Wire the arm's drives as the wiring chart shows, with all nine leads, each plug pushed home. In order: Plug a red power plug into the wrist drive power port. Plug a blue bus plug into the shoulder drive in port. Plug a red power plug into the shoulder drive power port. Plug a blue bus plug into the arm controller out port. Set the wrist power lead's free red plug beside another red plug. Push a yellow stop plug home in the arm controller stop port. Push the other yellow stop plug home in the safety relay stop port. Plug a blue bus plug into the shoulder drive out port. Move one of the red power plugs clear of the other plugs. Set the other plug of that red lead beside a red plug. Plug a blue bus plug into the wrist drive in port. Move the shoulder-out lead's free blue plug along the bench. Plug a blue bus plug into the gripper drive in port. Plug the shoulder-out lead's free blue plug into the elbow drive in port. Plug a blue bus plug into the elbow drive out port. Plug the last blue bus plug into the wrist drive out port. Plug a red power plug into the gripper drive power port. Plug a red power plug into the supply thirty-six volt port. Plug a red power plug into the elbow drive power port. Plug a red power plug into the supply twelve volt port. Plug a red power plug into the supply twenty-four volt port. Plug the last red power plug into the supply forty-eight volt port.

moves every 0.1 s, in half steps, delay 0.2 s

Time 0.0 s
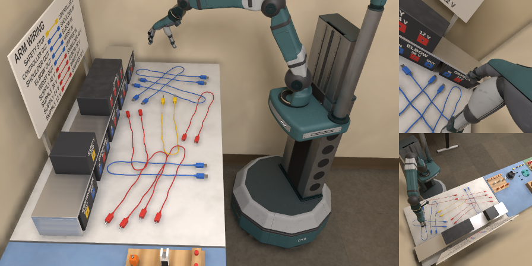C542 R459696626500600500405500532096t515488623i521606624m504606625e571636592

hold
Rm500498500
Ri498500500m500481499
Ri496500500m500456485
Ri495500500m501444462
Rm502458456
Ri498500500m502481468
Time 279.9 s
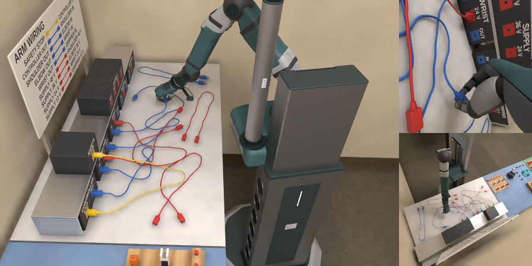C542 R465740575498588548400503491002t514534623i517558625m506545563e532615536

R497514508494504496500
R481512555496510497500
R474510578497512499500
R473512579500512500500
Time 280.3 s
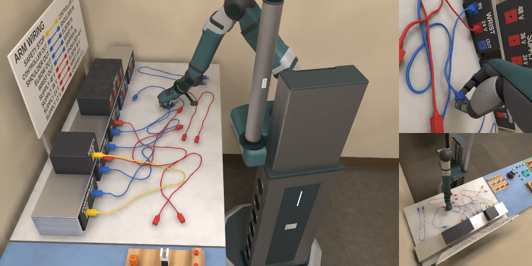C542 R467742569500589545401505490002t514534623i517558625m506545563e532613533

R478516567500510500500
R485518550500506500500
R492520533501504502500
R497512517501502502500
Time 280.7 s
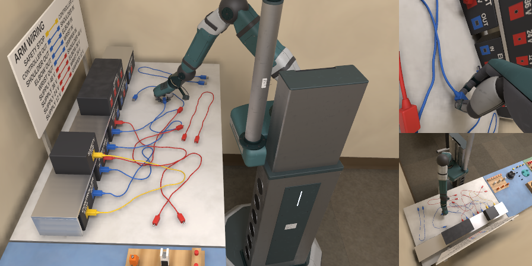C542 R462745585505590544400506498002t514534623i517558625m506545563e529619540

R499504507
hold
hold
hold
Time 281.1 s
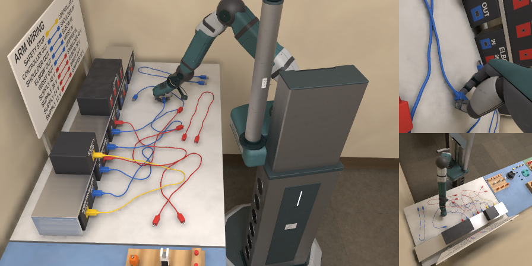C542 R461748588505589544400505500002t514534623i517558625m506545563e527623543

Rt505524490i504476489
Rt502510497i501490497
Rt500499500i500501500
Rt500497500i501503500
Rt500496500i501504500
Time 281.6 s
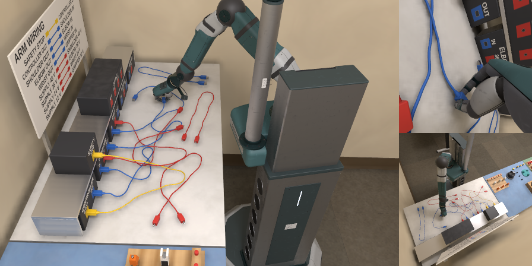C542 R461748588505589545400505500003t514534624i516559625m506545563e527623543

Rt501491500i500509500m500501503
Ri499508500m500500505
Rt501495500i499505500m500500506
R500496500m500500506
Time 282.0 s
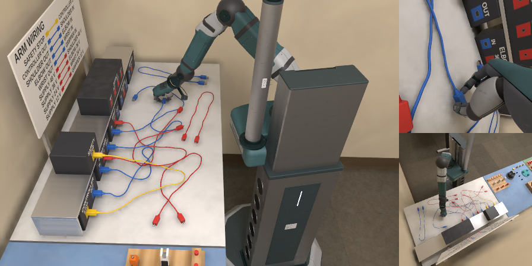C542 R461748588505589545400505500014t514527624i517566625m506545564e527623543

R500482500i499500500m500499505
R502462499t500500501m500500502
R502450499m500500502
R500448500m500500502
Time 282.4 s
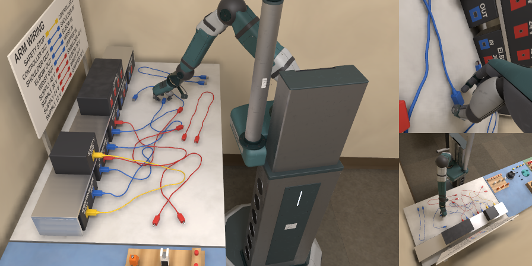C542 R461745588505589545400505500018t515524624i515569625m506544572e528622543

R501452502
R501460502
R501476502m500499501
R500492500
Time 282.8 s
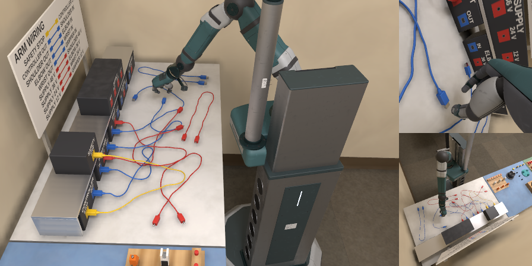C542 R461735588504589545400505500018t515524625i515569625m506544573e533615539

hold
hold
R530496510500504500500t501495500i500505500
R557492520500510500500t501483500i500517500
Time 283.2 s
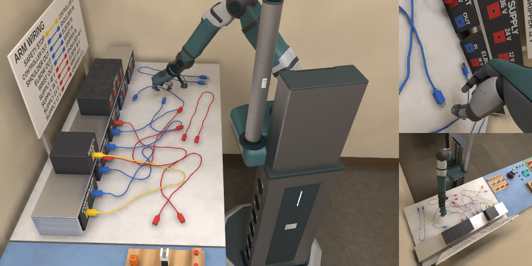C542 R461733588505589545400505500017t515524625i515569625m506543574e534614539

R581490526500514500500t500482500i500518500
R590488531500516500500
R595490533500518500500
R596488534500518500500
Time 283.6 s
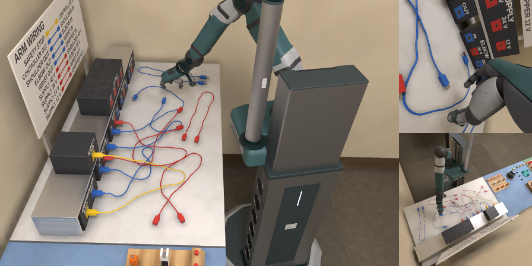C542 R474731592508589544400505507040t515509625i515585625m506543574e539610539

R596488534500518500500
R597488536500520500500
R600488539499522498500
R602488538499522498500
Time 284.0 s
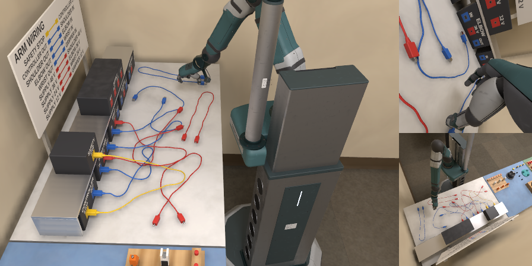C542 R493729598513589543402504521045t515505625i515588625m506543574e549605540

R601488536502522499500
R599488537502522499500
R594490535499522498500
R588490532499522498500
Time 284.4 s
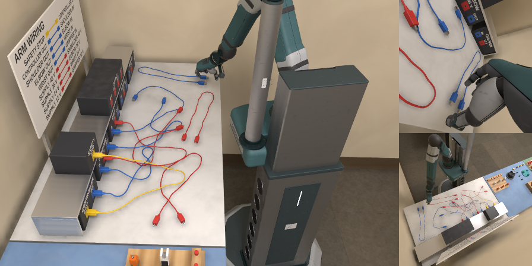C542 R514726606520589540407504537045t515505625i515588625m506543574e558602540

R574492527500518500500
R558494522500514500500
R534496514
R515498508
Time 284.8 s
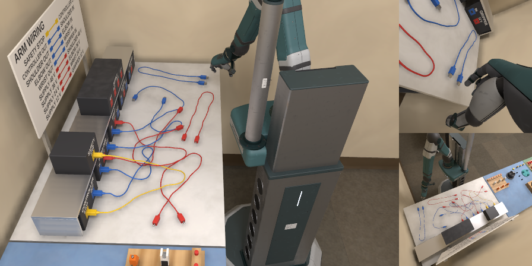C542 R530724611526590537413505550045t515505625i515588625m506543574e565600540

R506500504500500500500
R503500501500500500500
hold
hold
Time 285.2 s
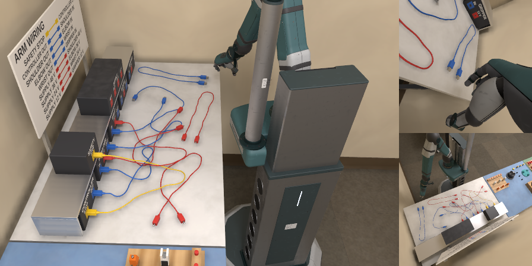C542 R533724613527589536414505551045t515505625i515588625m506543574e567599540

B497500499
B487500499
B472500500
B458500501
B448500500
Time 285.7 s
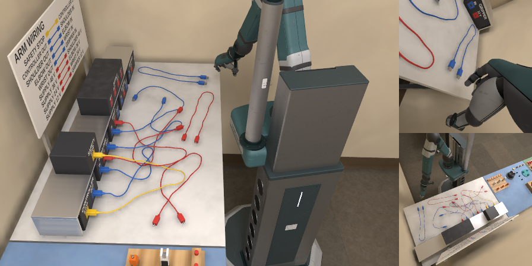C542 R534724611527589536415505552045t515505625i515588625m506543574e567599538

B441500500
B439500500
B440500500
B447500500
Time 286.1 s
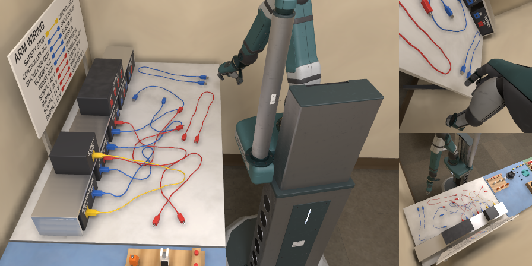C542 R537724590527589536414505552045t515505625i515588625m506543574e571599517

B456500500
B469500500
B483500500
B495500503
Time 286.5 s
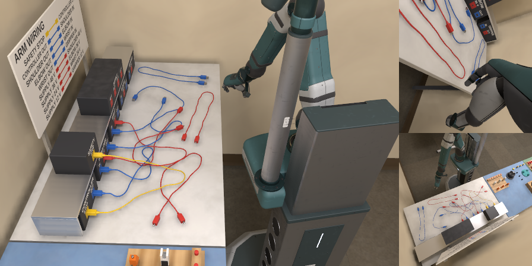C542 R541724568527589536414505552045t515505625i515588625m506543574e575599495

B500500509
B501500518
B501500528
R499500498 B500500538
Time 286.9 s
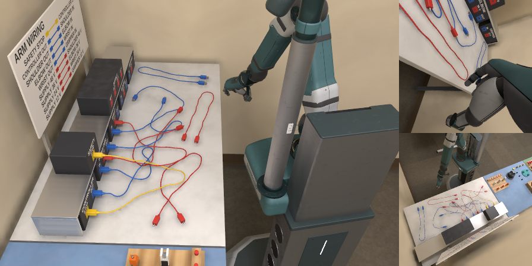C542 R541724563527589536414505551045t515505625i515588625m506543574e575599490

R498500501 B500500546
B500500554
B500500560
R500500500 B500500566
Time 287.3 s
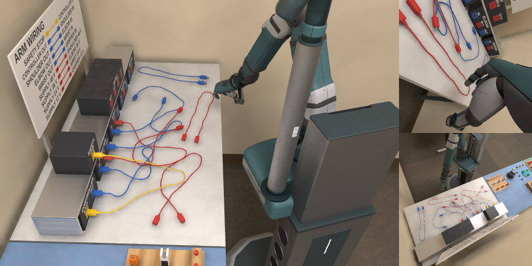C542 R528724557523589539409505541045t515505625i515588625m506543574e570599488

R499500498 B500500571
B500500576
B500500580
B500500582
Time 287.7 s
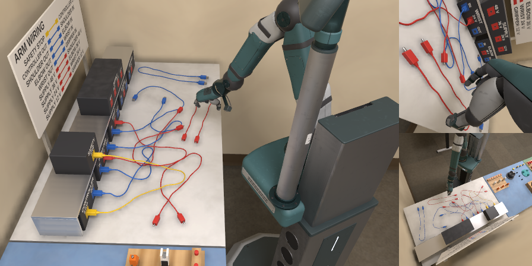C542 R508724542515589542403505523045t515505625i515588625m506543574e562599483

B500500584
B500500583
B500500583
B500500580
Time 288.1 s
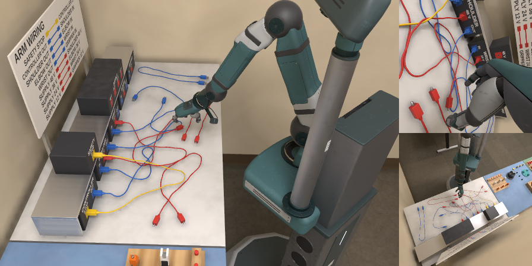C542 R487724519504589545400505499045t515505625i515588625m506543574e554599474

B500500577
B500500573
B500500569
B500500562
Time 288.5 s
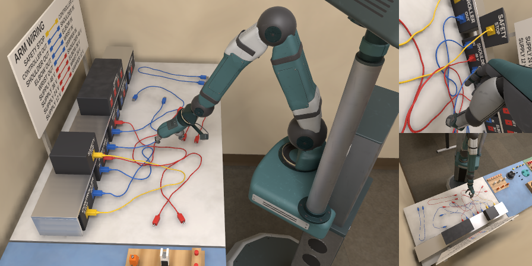C542 R473724491493589544403505476045t515505625i515588625m506543574e548599464

B500500554
B500500547
B500500539
R500500500 B500500531
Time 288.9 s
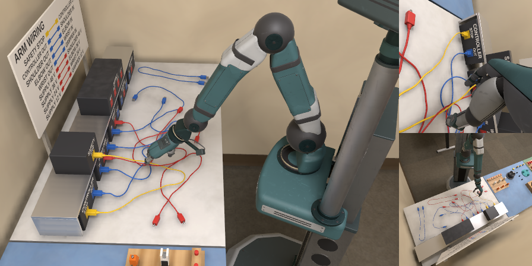C542 R466724468485589542409505458045t515505625i515588625m506543574e545599455

B500500521
R499500502 B500500512
R501500503
hold
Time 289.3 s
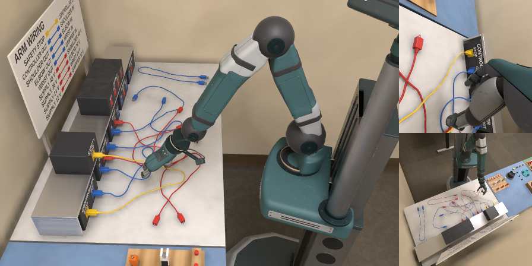C542 R464724455481589541414505449045t515505625i515588625m506543574e544599450

hold
hold
E493500
E472500
E440500
